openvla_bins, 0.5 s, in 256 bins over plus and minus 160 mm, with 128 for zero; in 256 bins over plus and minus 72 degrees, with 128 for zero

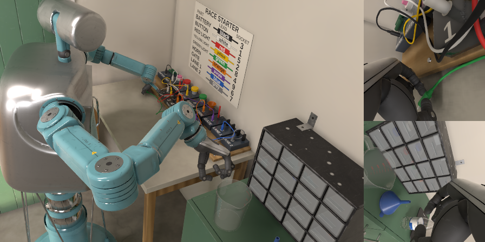R 99 171 987, 6 99 11, 95 -9 29, 12, tips 17 28 107, 17 66 108, 7 43 74. L -204 -157 1903, -48 62 62, -35 52 -78, 0, tips 18 -36 105, 19 -58 107, 7 -45 63. Base. Camera 994, 9 -81 -58

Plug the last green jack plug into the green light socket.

128 128 128 128 128 128 32 128 128 128 128 128 128 128 128 128 116 142 94 130 104 114 0 127 130 129 127 126 129 128 128 128 128 128 128
